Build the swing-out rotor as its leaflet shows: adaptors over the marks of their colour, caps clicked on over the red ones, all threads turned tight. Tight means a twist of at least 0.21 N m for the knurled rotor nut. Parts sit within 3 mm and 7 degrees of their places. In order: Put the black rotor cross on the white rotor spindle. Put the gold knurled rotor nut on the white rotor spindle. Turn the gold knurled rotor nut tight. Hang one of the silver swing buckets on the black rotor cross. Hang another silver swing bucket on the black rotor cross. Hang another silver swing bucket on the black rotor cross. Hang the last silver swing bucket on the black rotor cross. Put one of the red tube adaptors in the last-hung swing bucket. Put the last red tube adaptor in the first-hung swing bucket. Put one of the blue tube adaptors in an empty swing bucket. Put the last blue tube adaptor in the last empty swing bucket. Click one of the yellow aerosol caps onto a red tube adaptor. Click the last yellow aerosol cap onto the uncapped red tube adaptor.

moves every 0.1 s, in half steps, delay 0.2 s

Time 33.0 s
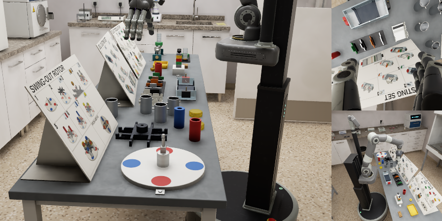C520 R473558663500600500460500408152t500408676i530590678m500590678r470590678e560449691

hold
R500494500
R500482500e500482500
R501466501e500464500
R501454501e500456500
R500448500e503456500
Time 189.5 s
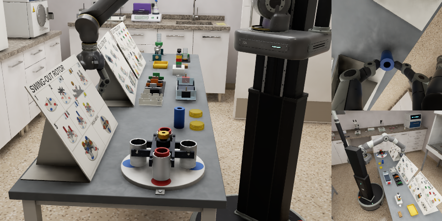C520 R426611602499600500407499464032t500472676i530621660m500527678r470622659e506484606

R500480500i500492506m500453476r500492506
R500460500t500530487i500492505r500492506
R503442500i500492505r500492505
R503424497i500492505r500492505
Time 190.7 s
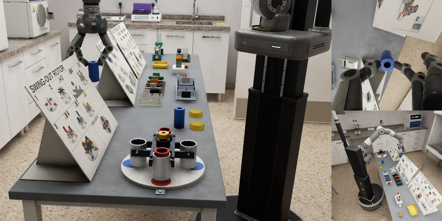C520 R434569586499600500401499488031t500473675i530596675m500527678r470599675e524455595

R549430397500544500500
R550452396500544500500
R550470396500544497500
R550490398500544497500
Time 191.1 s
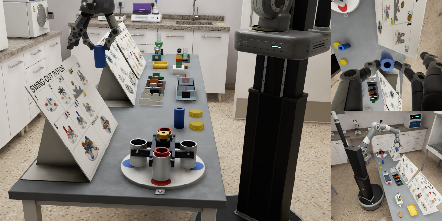C520 R444552563499600500402499522031t500473675i530595676m500527678r470597676e535446585

R547506398499544499500
R547526398500544500500
R549540397500542500500
R550556398500542500500
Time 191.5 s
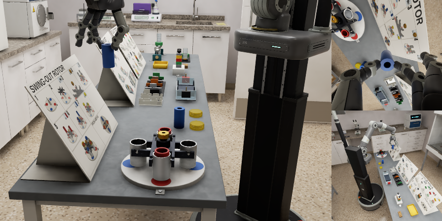C520 R455551541500600500416500554031t500473675i530595676m500527678r470597676e541445573

R550564398499544499500
R549570400500544500500
R547572398499544501500
R549574400499544501500
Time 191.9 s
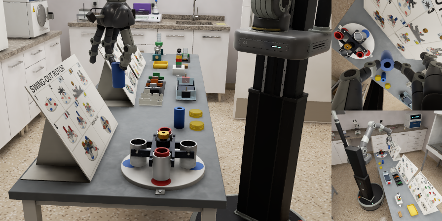C520 R466564518501600501438500579031t500473675i530595676m500527678r470597676e543452559

R547568404499542501500e511546438
R540560416499536501500e510542447
R532548432499528501500e510536455
R521532455499520501500e510526469
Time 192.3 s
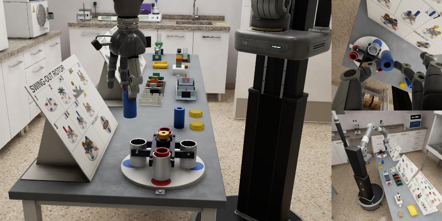C520 R477580496501600501467500594031t500473675i530595676m500527678r470597676e545462545

R514518474499512501500e506516483
R506506489
hold
R500500500
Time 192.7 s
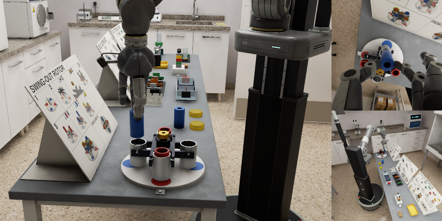C520 R481586487500600501480500598031t500473675i530595676m500527678r470597676e546466540

hold
hold
R501502499500502500500
R503506500
R503514500500500500500
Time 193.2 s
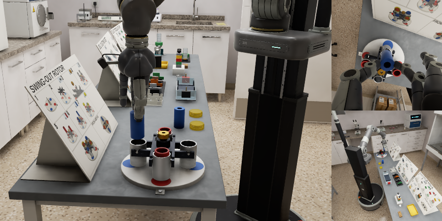C520 R481587487500600500480500598031t500473675i530595676m500527678r470597676e546466540

R500518500
R500518500
R500516500
R500518500
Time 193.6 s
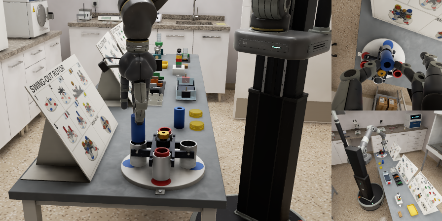C520 R481590487500600500480500598031t500473675i530595676m500527678r470597676e546468539

R500524500t500530488m500453475r500499500
R501532499
R501536499
R500538500r500498500
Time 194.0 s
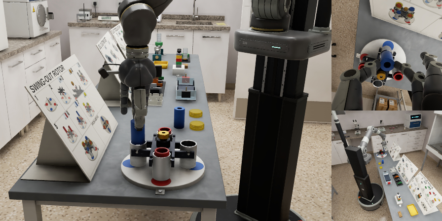C520 R481595487500600500480500598031t500473675i530595676m500527678r470596676e545471538

R500536500
R501528501
R501518501
R500508500
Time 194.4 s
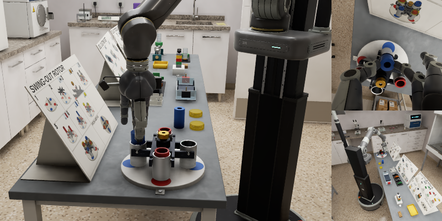C520 R482603487500600500480500598031t500473675i530595676m500527678r470594676e543475536

hold
hold
hold
Rt500515495m500474490
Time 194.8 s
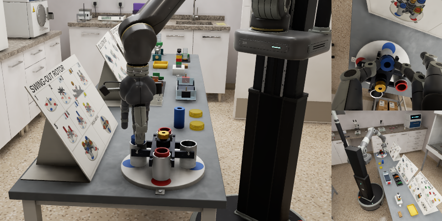C520 R482605487500600500480500598031t500473675i530595676m500527678r470594676e543476536

Rt500501500m500499500
Rt500499500m500501500
Rt500498500m500502500
Rt500497500m500502500
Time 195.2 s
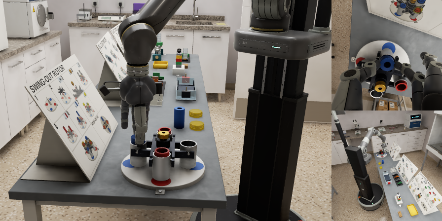C520 R482605487500600500480500598034t500472676i530595676m500529678r470594676e543476536

Rt500496500i500502499m500502500r500502499
Ri500504498m500502500r500504498
Rm500501500
Rt500498500i500513493r500512494
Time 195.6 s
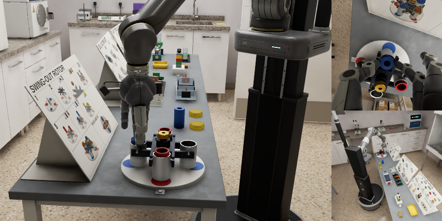C520 R482605487500600500480500598040t500468676i530595676m500532678r470595675e543476536

Ri500516491r500515492
Ri500516490r500519488
Rt500499500i500514490
Ri500512491r500510493
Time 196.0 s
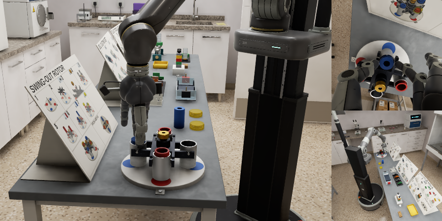C520 R482605487500600500480500598043t500466676i530610668m500532678r470609669e543476536

Rr500507495
Rr500506496
Ri500501499
hold
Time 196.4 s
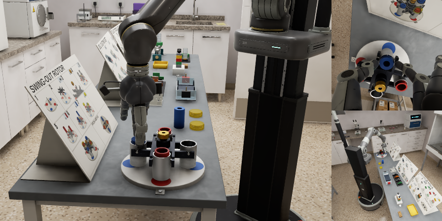C520 R482605487500600500480500598043t500466676i530624658m500532678r470622659e543476536

R500496500
R500488500r500502498
R501478504r500502498
R504466510
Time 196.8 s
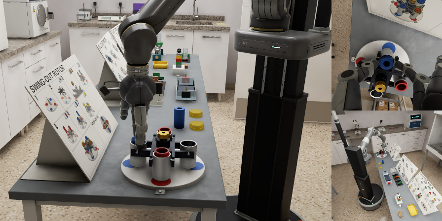C520 R482604487500600500480500598043t500466676i530624657m500532678r470623659e543475536

R511466523t500497500m500503500
R518478543500502500500
R526490566r500503497
R534496589501502499500
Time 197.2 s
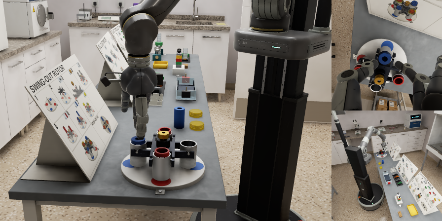C520 R483598491500600500480500598046t500464676i530624657m500534678r470623659e546468540

R542500603501504499500
R543500610e510442551
R544498612500504500500e508446555
R544500612501504499500e510452551
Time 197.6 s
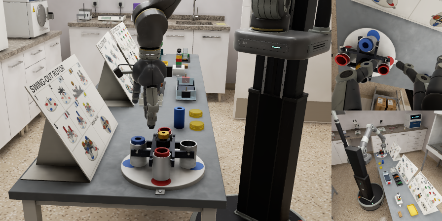C520 R491597511500600500483500598049t500463676i530624657m500535678r470622659e548455550

R544500612501504499500e508458550
R544500609501504499500e508462553
R544500612501504499500
R543500610
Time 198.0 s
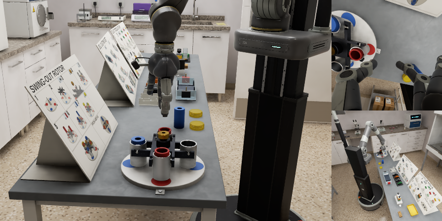C520 R501597535500600499485501599049t500463676i530624657m500535678r470622659e550445562

R540498602501502499500
R535500585501504499500
R526500563
R517500542
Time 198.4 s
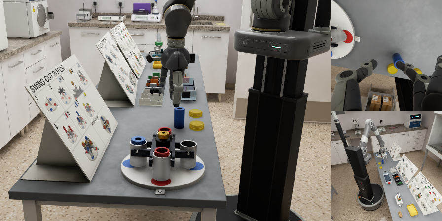C520 R510597559500600499488501599049t500463676i530624657m500535678r470622659e551439573

R508500523
R504500510
R501500501
hold
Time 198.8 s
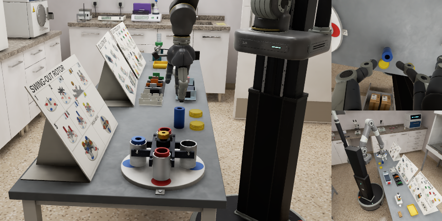C520 R513597567500600500488500599049t500463676i530624657m500535678r470622659e552437577

hold
hold
hold
R500504500
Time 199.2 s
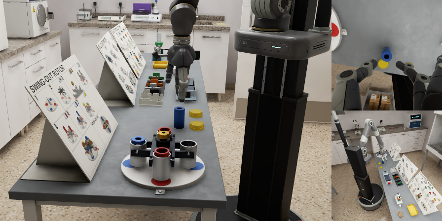C520 R514597567500600500488500599049t500463676i530624657m500535678r470622659e552437576

R500510500
R500520500
R500528500
R500534500
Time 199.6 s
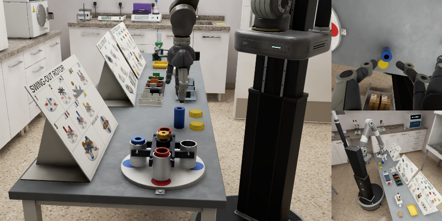C520 R514599567500600500488500599049t500463676i530624657m500535678r470622659e550439575

R499540501
R499536501
R500530500t500504500m500495500r500502498
R500520500t500505500
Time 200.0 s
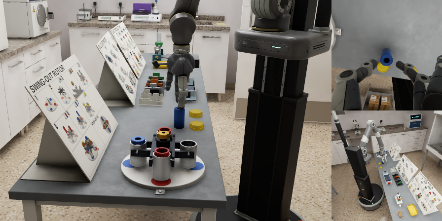C520 R514607567501600500488500599049t500463676i530624657m500535678r470622659e543444574

R500512500t500505500m500495500
R500504500t500505500m500495500r500503497
Rt500505500m500495500
Rt500505500m500495500
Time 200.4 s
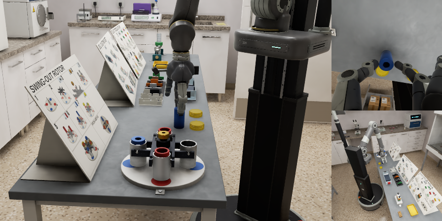C520 R513611567500600500488500599040t500467676i530624657m500530678r470621660e540447573

R500500500t500505498i500499501m500490497r500503497
Rt500517494i500495504m500472489r500500499
Rt500528488i500493506m500457478r500497503
Rt500531487i500492506m500454476r500494505
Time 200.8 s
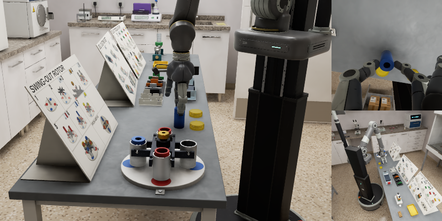C520 R513611567500600500488500599034t500470676i530624658m500527678r470620661e540447573

R500498500t500531487i500492506m500454476r500494505
R500490500i500492506r500493505
R500480500i500492505
R502462496i500492505r500496503
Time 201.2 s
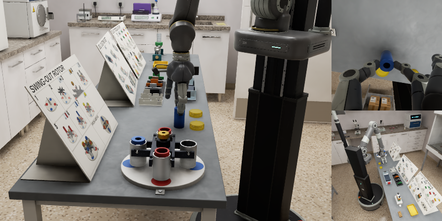C520 R513611567500600500488500599032t500471675i530614665m500526677r470613667e540446573

R500444489500502500500i500492505r500495503
R500430470i500492505r500497502e564458501
R502426449501502499500i500492504e570462495
R504436425501504499500r500498501
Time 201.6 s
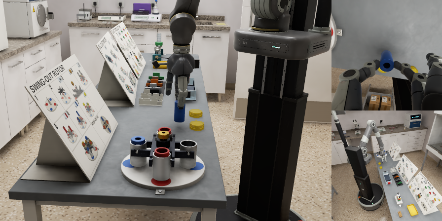C520 R513601565500600500490500599032t500471675i530604672m500526677r470607671e551439574

R505450403500506500500
R505470388500508500500i500496501
R506486383501508499500r500498501
R506496383500506500500
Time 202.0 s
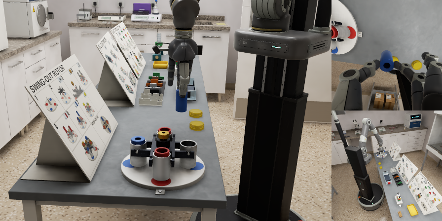C520 R514588547500600500493500600032t500471675i530597675m500526677r470604672e563435568

R506500383500506500500r500497501
R506500383500506500500
R506500383499506501500r500497501
R506500383497508500500r500495502
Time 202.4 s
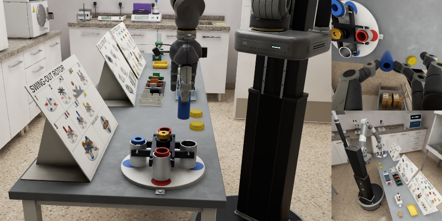C520 R516587521501600501499499600031t500471675i530594676m500526677r470601674e566441554

R507500390497508500500
R505500405r500496502
R504498425499504501500
R502498452
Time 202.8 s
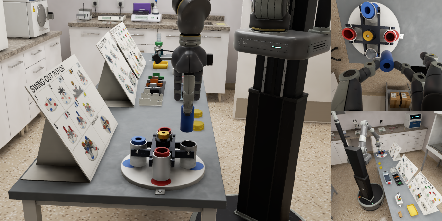C520 R517587496500600501504499600031t500471675i530594676m500526677r470597675e568449543

R501500472e495508491
R500500489
hold
hold
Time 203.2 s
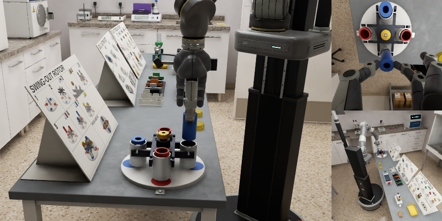C520 R517587486500600501506499600031t500471675i530594676m500526677r470595676e568452540

hold
hold
hold
hold
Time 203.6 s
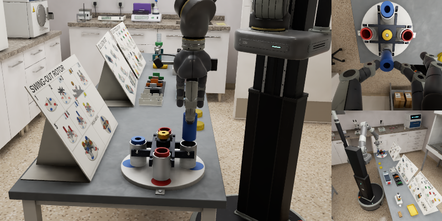C520 R517587486500600500506500600031t500471675i530594676m500526677r470595676e568452540

hold
hold
hold
hold
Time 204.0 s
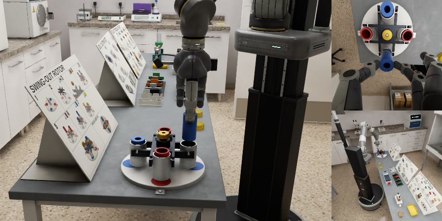C520 R517587486500600500506500600031t500471675i530594676m500526677r470595676e568452540

R497502500
R494506500
R497512500
R500518500
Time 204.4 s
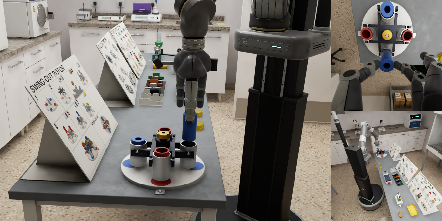C520 R517587486500600500506500600031t500471675i530594676m500526677r470595676e567452539

R501518501
R499516501
R499518501
R500524500
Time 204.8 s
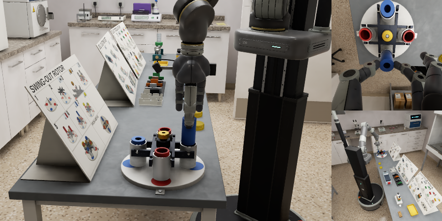C520 R517591486500600500506500600031t500471675i530594676m500526677r470595676e566454538

R500532500
R500538500
R499538499
R499534499
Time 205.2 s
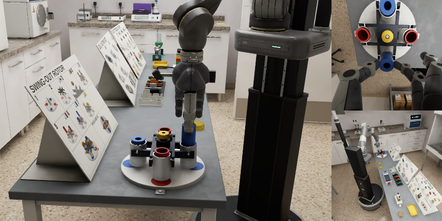C520 R517597486500600500506500600031t500471675i530594676m500526677r470595676e565458535

R500526500
R500520500
hold
hold
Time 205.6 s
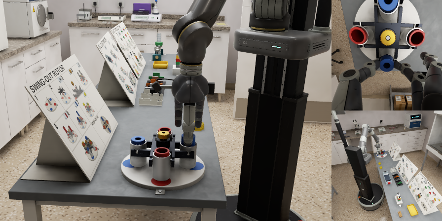C520 R517604486500600501506499600031t500471675i530594676m500526677r470595676e563462533

hold
R500500500
Rt500528489m500458479
Rt500513496m500479493
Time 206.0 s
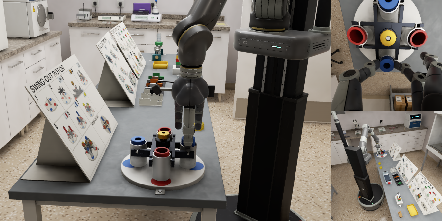C520 R517605486500600500506500600031t500471675i530594676m500526677r470595676e563462533

Rt500499500m500500501
Rt500498500m500501500
Rt500497500m500502500
Rt500497500m500502499
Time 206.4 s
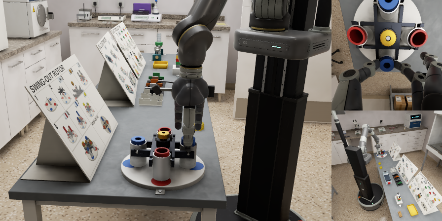C520 R517605486500600500506500600035t500470675i530594676m500528679r470595676e563462533

Ri500504498m500503500r500504498
Ri500509496m500503500r500508496
Rt500499500i500519490r500517491
Rt500499500i500517490r500519489
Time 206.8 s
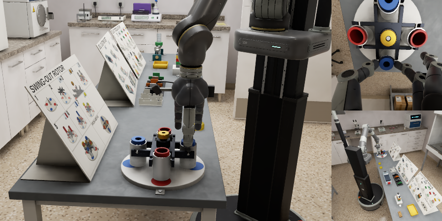C520 R517605486500600500506500600041t500467675i530596675m500531678r470597675e563462533

Ri500515490m500501500r500515489
Rt500499500i500512491r500510492
Ri500509493r500509493
Ri500506495
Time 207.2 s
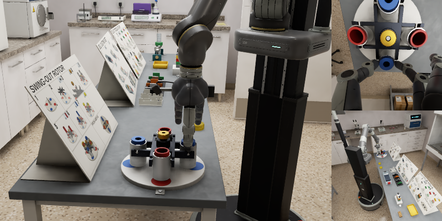C520 R517605486500600500506500600043t500466675i530616663m500532678r470616664e563462533

Rr500504497
R500498500
R501490504i500501499
R501482510500498500500t500495501m500504500
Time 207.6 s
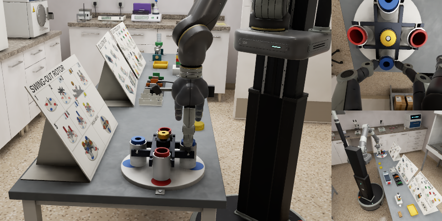C520 R517605486500600500506500600044t500466675i530624658m500533678r470625657e563462533

R502468528500494500500t500490501m500510500
R504458551500488500500
R506464577500482500500
R506478598501478499500
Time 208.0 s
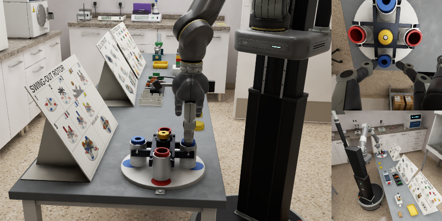C520 R517600490500600500502500600055t500460676i530624657m500539678r470623658e564455538

R506492612501474499500
R507498619501472499500
R508500623501472499500e478462570
R509498621501472499500
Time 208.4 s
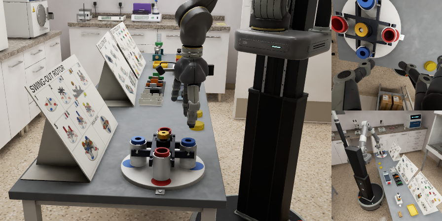C520 R519596512500600500484500599063t500456676i530624657m500542678r470623658e562445551

R507500619501472499500
R509502621500472500500
R509506621500472500500
R507510616501474499500
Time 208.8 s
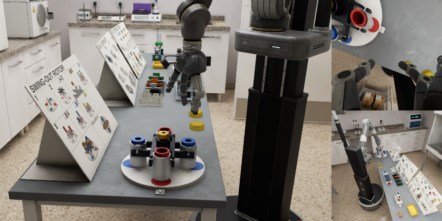C520 R520596539500600500463500593063t500456676i530624657m500542678r470623658e558438567

R508522599501478499500
R506532579501482499500
R504530554503486500500
R500518533501492501500
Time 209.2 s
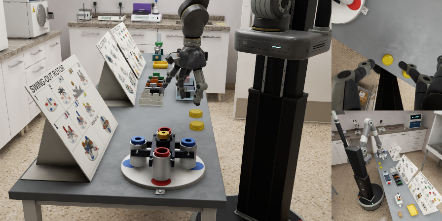C520 R522599563500600500445500584063t500456676i530624657m500542678r470623658e550437578

R501508516
hold
R500500500
hold
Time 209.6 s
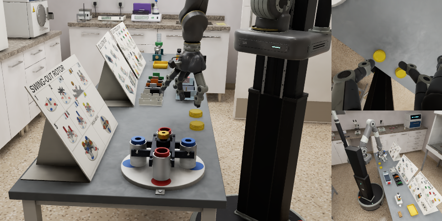C520 R523603569500600500441500581063t500456676i530624657m500542678r470623658e548439580

B499500499
B490500489
B475501472
R503498506 B462501457
